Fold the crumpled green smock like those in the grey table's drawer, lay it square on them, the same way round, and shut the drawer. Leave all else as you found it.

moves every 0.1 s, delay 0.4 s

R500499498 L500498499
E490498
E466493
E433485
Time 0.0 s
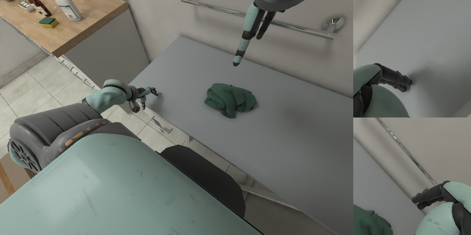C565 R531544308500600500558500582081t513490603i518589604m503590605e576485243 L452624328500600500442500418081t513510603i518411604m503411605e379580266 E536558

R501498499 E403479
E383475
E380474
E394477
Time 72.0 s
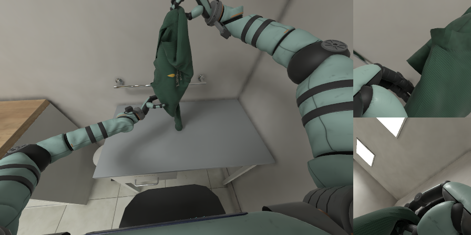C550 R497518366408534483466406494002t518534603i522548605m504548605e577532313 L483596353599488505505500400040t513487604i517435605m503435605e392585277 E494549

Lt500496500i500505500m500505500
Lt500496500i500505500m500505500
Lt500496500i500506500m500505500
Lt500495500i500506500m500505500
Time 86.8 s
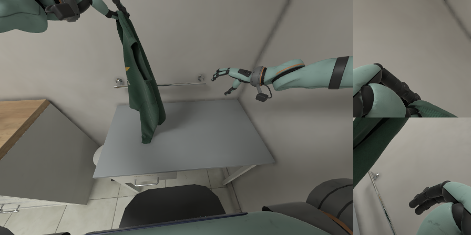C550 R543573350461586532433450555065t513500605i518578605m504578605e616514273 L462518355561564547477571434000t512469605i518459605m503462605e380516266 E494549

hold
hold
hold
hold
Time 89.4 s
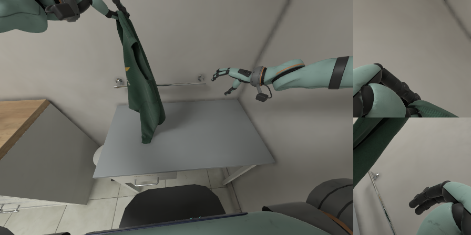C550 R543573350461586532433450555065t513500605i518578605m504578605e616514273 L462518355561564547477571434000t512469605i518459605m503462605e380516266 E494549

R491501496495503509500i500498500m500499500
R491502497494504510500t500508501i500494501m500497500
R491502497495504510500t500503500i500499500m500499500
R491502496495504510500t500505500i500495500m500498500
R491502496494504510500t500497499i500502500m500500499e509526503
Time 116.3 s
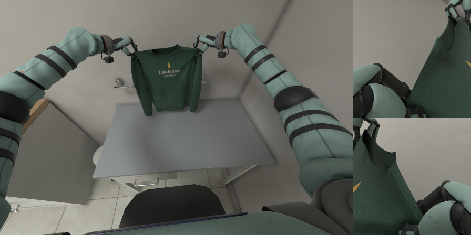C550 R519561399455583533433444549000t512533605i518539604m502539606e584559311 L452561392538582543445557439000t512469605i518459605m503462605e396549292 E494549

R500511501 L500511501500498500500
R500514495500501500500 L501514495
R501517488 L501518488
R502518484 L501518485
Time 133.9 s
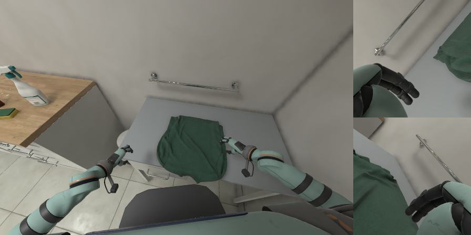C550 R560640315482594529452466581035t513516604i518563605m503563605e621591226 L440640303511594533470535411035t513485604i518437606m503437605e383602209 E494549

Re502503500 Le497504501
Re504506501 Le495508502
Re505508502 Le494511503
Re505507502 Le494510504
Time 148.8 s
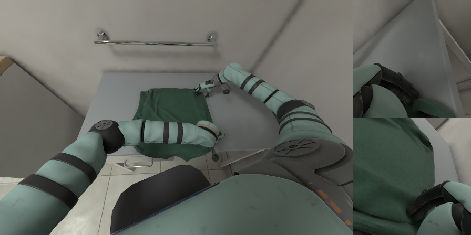C558 R542632367497600501403497523041t513513604i518566605m503566605e601578301 L548632296500600500415500447034t513484605i518437606m504437606e455578277 E478552

hold
Rm501502501 Lm499499500
hold
Rm501501500
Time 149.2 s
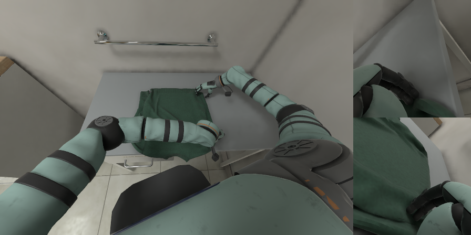C558 R542632367489599503403489523040t513513604i518566605m503567606e602581299 L548632297500600500416500447034t513484605i518437606m504437605e455574279 E478552

R499505498t500502501i500497500m500497500 Lt500497500i500503500m500502500
R498506498500500501500t500505501i500494500m500494500 L499503500t500495500i500506500m500505500
R498506498500500502500m500494500 L498504500501500500500
R498507498t500505500i500494500m500494500 L498505500t500495500i500506500m500504500
R497507499t501506500i500494500m500494500 Lt500495500i500506500m500504501
R497507499i500494500m500494500 L498505501t500495500i500506500m500504501
R497507499i500494500m500494500 L497505501t501500500i500506500m500505500
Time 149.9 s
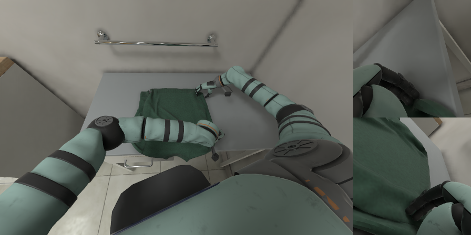C558 R542632367489599503403489523039t513512605i518564606m503565606e602581299 L548633297500600499415500447031t513483605i518439606m503439605e455574279 E478552

Rt501507500i500493500m500494500 Li500506500m500505500
R498506499t501507500i500493500m500494500 L498505501t500501500i500506500m500505500
R497506499t501507500i500493500m500495500 L497504501i500507499m500504500
Rt501508499i500493499m500495500 L497504500i500507499m500504500
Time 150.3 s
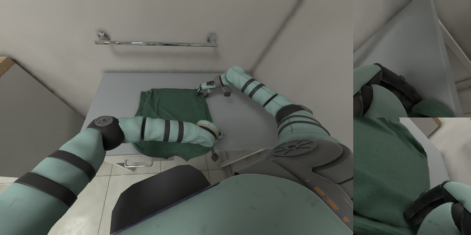C558 R542632368489599503404488523032t511513605i518557606m503558606e602581300 L547633297499600500415499447023t512481605i518446606m503445605e455574280 E478552

R498506498t501509499i500492499m500495500 L497504500i500506499m500504500
R498505498t501509499i500493499m500495500 L497504500i500505499m500504500
R498505498i500494499m500496501 L497504500i500505499m500504501
Rt500506500i500494498m500502501 L497504500m500504501
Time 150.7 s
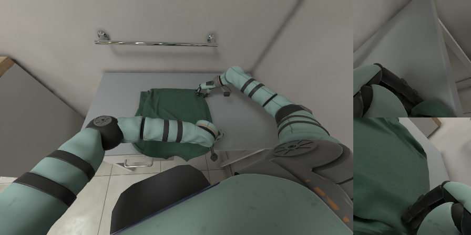C558 R541632368488599503404488524022t512516605i518550606m503551605e601582300 L547633297499600500415499447015t514479604i518453606m503451605e454574280 E478552

R499504498t500506500m500503501 Lm500504500
R499504498t500507500i500499500 Lm500504500
R499504498t500508499 Lt499494500i499504499m500501500
Rt500509499i499500500 Lt500483496i498510495m500504498
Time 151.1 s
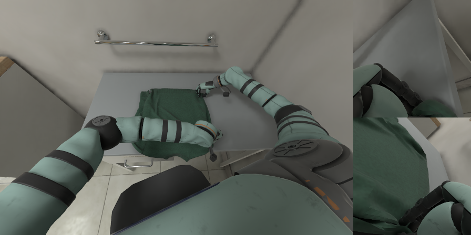C558 R540632367487599503404487523008t513523605i518543606m503545604e601582299 L546633296500600500415500447008t515478604i518459605m503456605e454575279 E478552

Rt501506499i499499499 Lt501474491i497516492m501506496
R499504499t502514496i499491497m500498500 Lt502472488i497517490m501508495
Rt503525490i498485493m500494498 Li496516491
Rt505532485i498480490m500492497 Lt502472488m500507496
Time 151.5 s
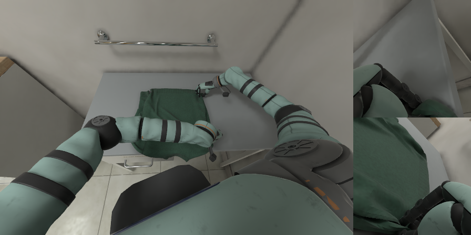C558 R539632367487599503404487523006t512526605i518542606m504546604e601582300 L546633296500600500415500447004t514477604i518462604m503460605e453575279 E478552

Lm501507496
Lt502472488i497517490m501508496
Lt502471488
Rt505531485m501494497
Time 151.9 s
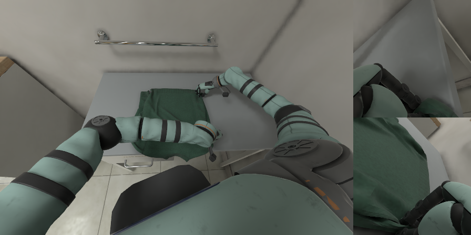C558 R539632367487599503404487523002t512529605i519541605m503544603e601582300 L546633296500600500415499447000t514475604i518463604m504462603e453574279 E478552

hold
hold
hold
hold
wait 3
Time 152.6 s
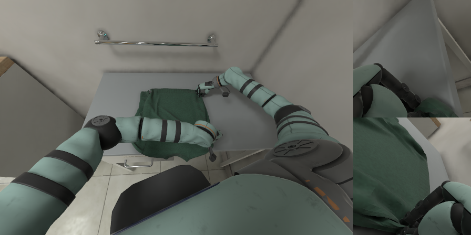C558 R539632367487599503404487523001t512529605i518541605m503543603e601582300 L546633296500600500415499447000t514474604i518462604m503463604e453575279 E478552

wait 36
R499498499499500498500 L498498500
R497493500499500497500 L496493500
R496489500499500497500 L496488500
R495486499499500496500 L496485498
R496485498499500496500 L495485497500500499500e495488505
R495485499500500497500 L495485497501500499500e495485506
R493487499499499496500 L493486498502500497500e491485506
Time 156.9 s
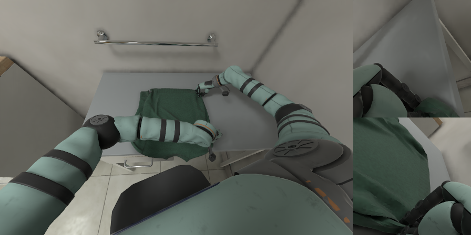C558 R539631366490599502403489524001t512529605i518541605m503543603e601580300 L544632296499600500415499447000t514474604i518462604m503463604e452574279 E478552

R490487499498499494500 L489488498502500496500e484491504
R488487499498500493500 L487488497503500495500e481499501
R488487499499500493500 L487488497503500495500
R489487498499500494500 L488488497503500495500
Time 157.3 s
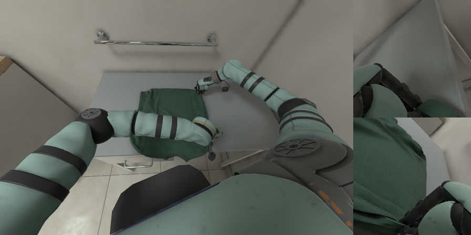C558 R537626366495600501403495524001t512529605i517541605m503543603e601576302 L543625296501600501415501447000t514474604i518462604m503463604e450569281 E478552

R489488498498500494500 L488489498503500495500
R487491498498500494500 L487492498503500495500
R486495498499500494500 L487496498503500495500
R486496498499500495500 L487498498503500495500
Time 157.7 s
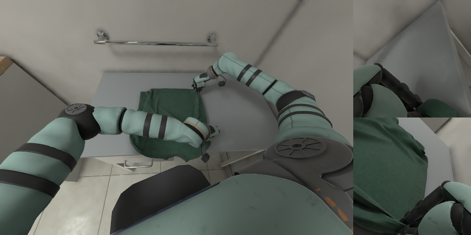C558 R533621366505600498403505523000t512529605i517541605m503543603e598572307 L538621295508600505416509447000t514474604i518461604m503463604e442567282 E478552

R486496498499500495500 L486498497503500495500
R486497498499500495500 L486497497503500496500
R487497498499500494500 L487497497503500496500
R487497498499500494500 L487497497503500495500
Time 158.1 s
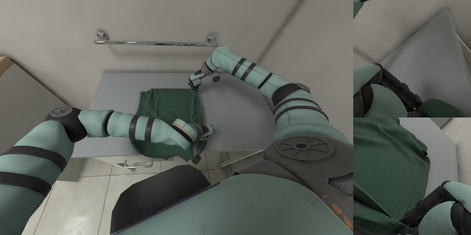C558 R528617366514599496404515523000t512529605i517541605m503543603e594569311 L533617295516598510417518447000t514474604i518461604m503463604e433570281 E478552

R487496498499500495500 L487497497503500495500
R492497498499500497500 L492498498e489509493
R497498498
hold
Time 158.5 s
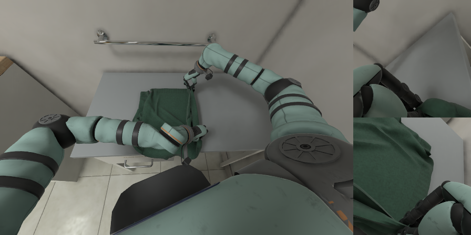C558 R522617366522597494405523523000t512529605i517541605m503543603e588568315 L527617294522596514419527448000t514473604i518461604m503463604e425574277 E478552

hold
hold
hold
hold
